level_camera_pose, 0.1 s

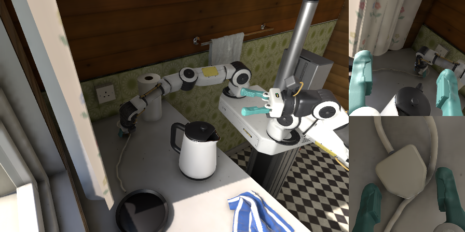R -229 712 839, -22 89 40, 78 -9 62, 61. L 198 337 524, -98 7 19, 18 -11 98, 72. Camera 747, 0 60 80, 100 0 0
R443678460478589540578491562061 L549584381402507519518489598072

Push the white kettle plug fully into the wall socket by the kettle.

R442678460476587542578492562061
